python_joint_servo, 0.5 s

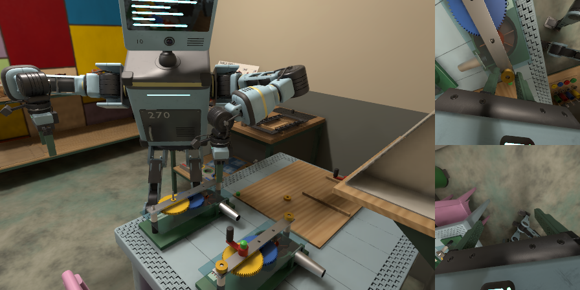R joints 142 81 -99 125 -81 97 -82, 393 -389 932, 1 0 -100, -81 -58 -1, 110. L joints 140 41 -117 118 96 -70 164, 450 183 834, 0 -1 -100, -100 -3 0, 34. Torso joints 338. Base. Camera 1263 96 1308, -91 9 -40, 9 100 2
right.servo_j([2.485, 1.420, -1.723, 2.176, -1.418, 1.702, -1.430])
right.gripper.move(0.110)
left.servo_j([2.450, 0.722, -2.050, 2.060, 1.675, -1.226, 2.863])
left.gripper.move(0.034)
torso.move(0.338)
base.move(0.000, 0.000, 0.000)

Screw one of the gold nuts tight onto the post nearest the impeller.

right.servo_j([2.484, 1.420, -1.724, 2.175, -1.418, 1.701, -1.430])
left.servo_j([2.436, 0.726, -2.033, 2.057, 1.671, -1.240, 2.431])
left.gripper.move(0.017)
